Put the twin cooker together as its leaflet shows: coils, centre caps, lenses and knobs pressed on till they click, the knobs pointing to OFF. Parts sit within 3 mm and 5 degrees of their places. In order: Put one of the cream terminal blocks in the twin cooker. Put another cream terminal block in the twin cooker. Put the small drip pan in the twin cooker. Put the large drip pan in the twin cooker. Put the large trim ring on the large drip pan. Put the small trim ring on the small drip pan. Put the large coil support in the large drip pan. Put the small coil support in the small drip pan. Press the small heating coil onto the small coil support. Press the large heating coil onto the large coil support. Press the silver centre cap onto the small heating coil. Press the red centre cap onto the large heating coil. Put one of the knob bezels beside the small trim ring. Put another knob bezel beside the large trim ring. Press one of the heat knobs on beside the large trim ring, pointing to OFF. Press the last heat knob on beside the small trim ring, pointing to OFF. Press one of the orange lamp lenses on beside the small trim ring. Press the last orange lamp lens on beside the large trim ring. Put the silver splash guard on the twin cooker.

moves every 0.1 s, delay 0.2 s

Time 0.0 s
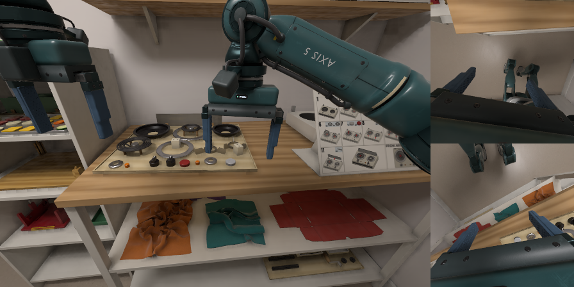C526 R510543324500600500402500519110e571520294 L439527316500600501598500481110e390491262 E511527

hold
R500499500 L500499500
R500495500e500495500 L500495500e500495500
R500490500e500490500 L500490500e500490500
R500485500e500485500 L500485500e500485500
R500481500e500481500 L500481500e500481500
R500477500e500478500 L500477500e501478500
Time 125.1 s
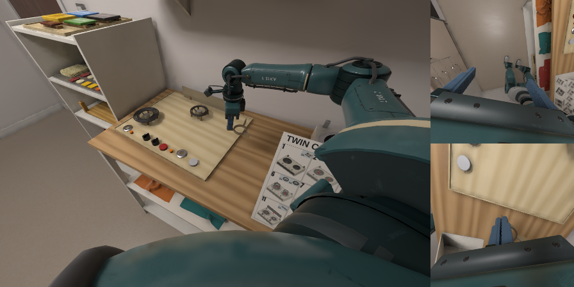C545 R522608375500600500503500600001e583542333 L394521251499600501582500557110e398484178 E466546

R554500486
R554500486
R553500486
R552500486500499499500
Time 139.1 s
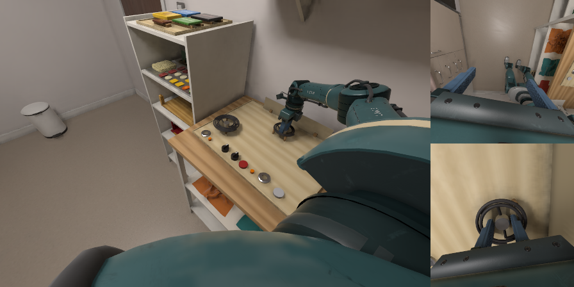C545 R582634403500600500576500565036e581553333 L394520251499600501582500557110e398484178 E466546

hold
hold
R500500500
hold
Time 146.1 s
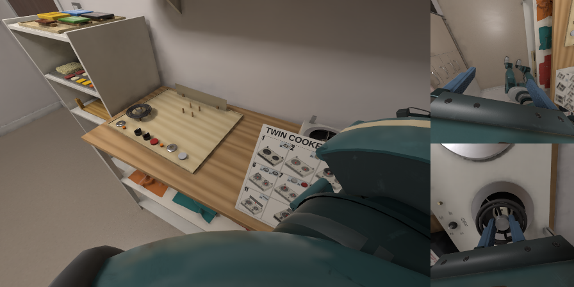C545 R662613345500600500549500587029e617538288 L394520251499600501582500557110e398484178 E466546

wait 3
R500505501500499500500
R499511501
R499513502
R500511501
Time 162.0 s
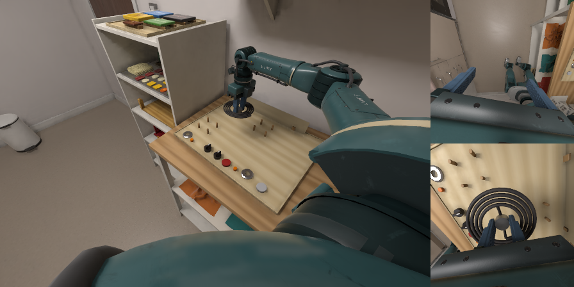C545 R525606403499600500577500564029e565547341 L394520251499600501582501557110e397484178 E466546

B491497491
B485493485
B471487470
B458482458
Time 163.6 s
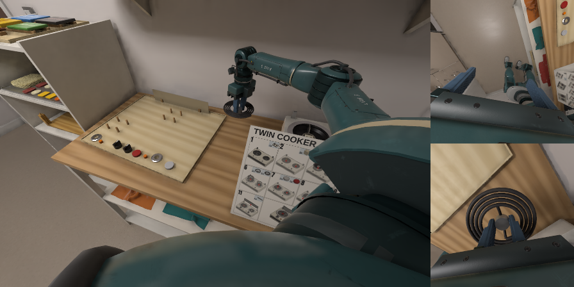C545 R524606403499600500577500564029e565547341 L394520251499600501582501557110e397484178 E466546

hold
hold
hold
hold
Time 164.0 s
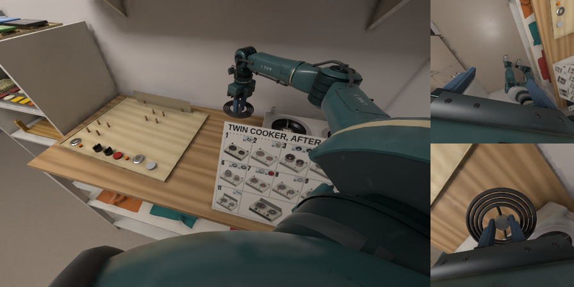C545 R524606403499600500577500564029e566547341 L394520251499600500582501557110e398484178 E466546

hold
hold
R499499500
hold
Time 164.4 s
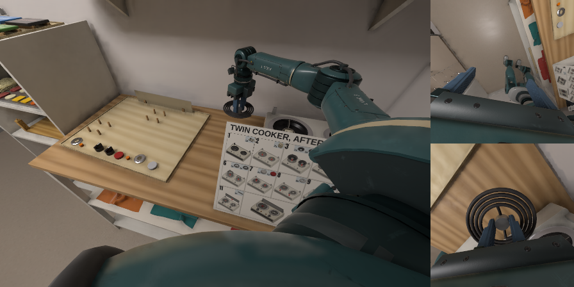C545 R525606403500600500577500564029e566546341 L394520251499600501582500557110e398484178 E466546

hold
R508499498500498500500
R518499496500496500500
R531499493500493500500
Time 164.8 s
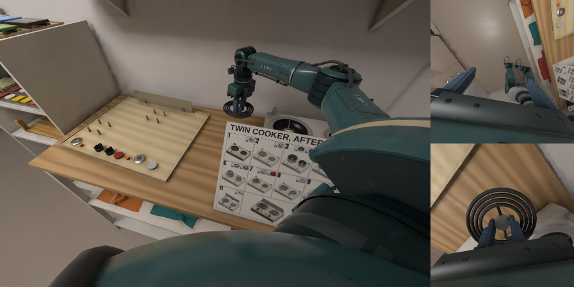C545 R526606403500600500576500565029e567546340 L394520251499600501582500557110e398484178 E466546

R541499490500490500500
R549499488500487500500
R553499488500485500500
R554499488499483500500
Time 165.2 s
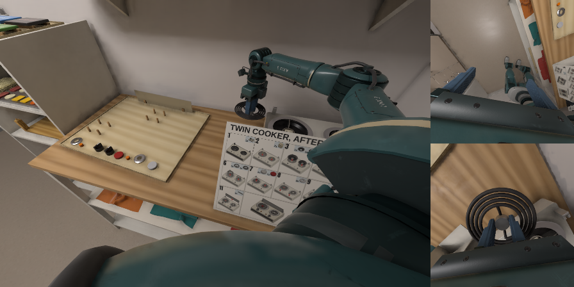C545 R545606398500600501564500577029e580545334 L394520251499600501582500557110e398484178 E466546

R554499488499482500500
R554500487500483500500
R553501487500484500500
R545506489500487500500
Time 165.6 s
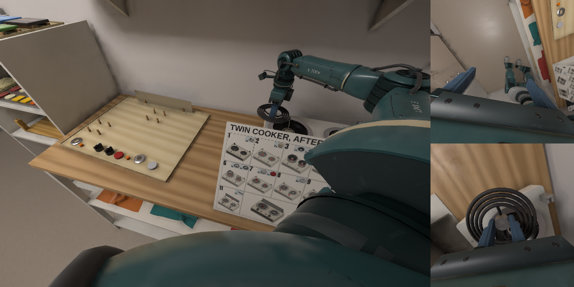C545 R569606393499600500542500591029e594543325 L394520251499600501582500557110e398484178 E466546

R534513492500490500500
R520516496500494499500
R507515499
R501508500
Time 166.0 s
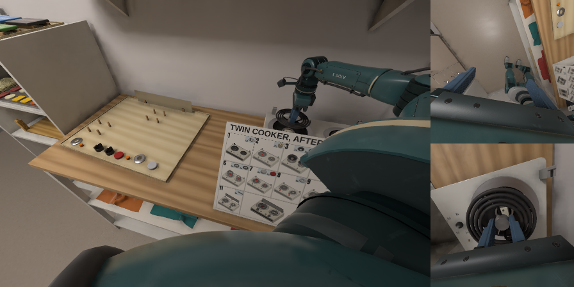C545 R581612390500600500530500596029e600541319 L394520251499600501582500557110e398484178 E466546

R500502500500500500500
hold
hold
hold
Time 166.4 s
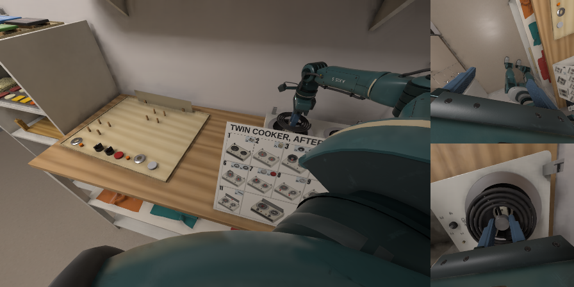C545 R581613390500600500529500596029e600542319 L394520251499600501582500557110e398484178 E466546

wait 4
R499499500
hold
R499499500
hold
hold
R501505500
R501512501500499500500
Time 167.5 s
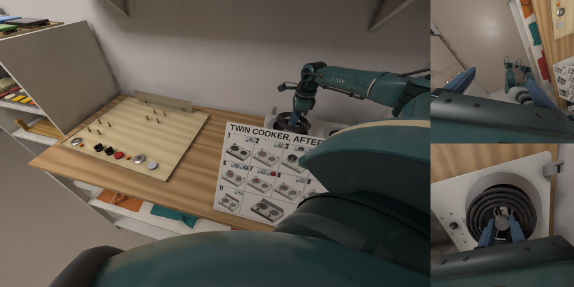C545 R581613390500600500529500596029e600542319 L394520251499600501582500557110e398484178 E466546

R501514501
R500512500
hold
R500501500
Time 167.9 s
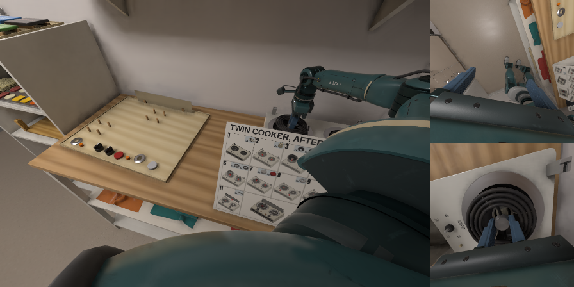C545 R581618390500600499529501596029e598543320 L394520251499600501582500557110e398484178 E466546

hold
hold
hold
R500501500
R500503500
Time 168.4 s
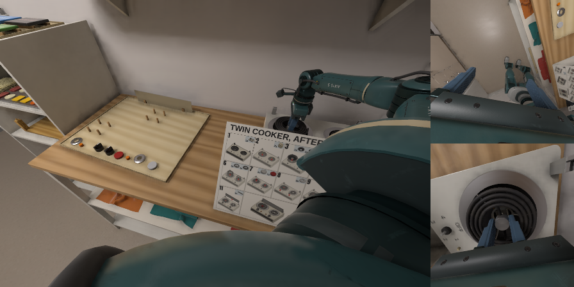C545 R581619390500600500529500596029e598543321 L394520251499600501582500557110e398484178 E466546

R500505500
R500505500
R500504500
R500504500
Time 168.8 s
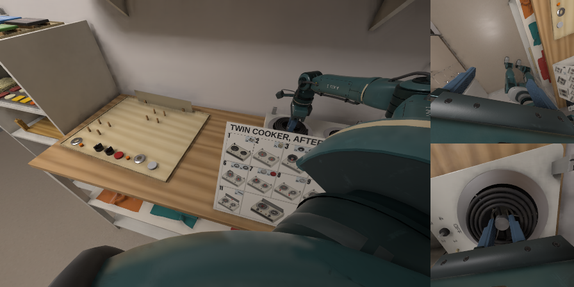C545 R581621390500600500529500596029e598544321 L394520251499600501582500557110e398484178 E466546

R500505500
R500505499
R499504500
R500505500
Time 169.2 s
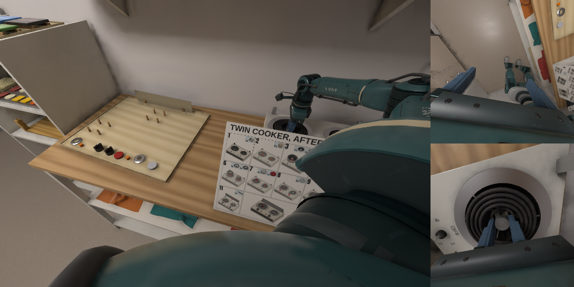C545 R581624391500600500529500596029e597545321 L394520251499600501582500557110e398484178 E466546

R500507500
R500500501
hold
hold
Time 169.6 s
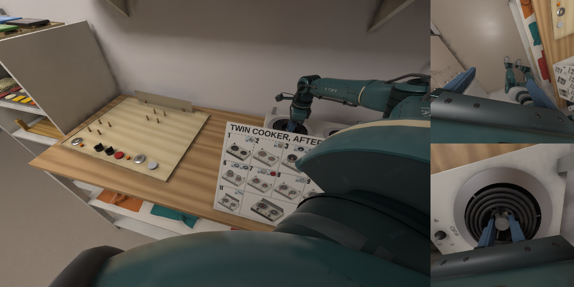C545 R582624390500600500529500596029e597545322 L394520251499600501582500557110e398484178 E466546

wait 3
R499499501
R499498501
hold
hold
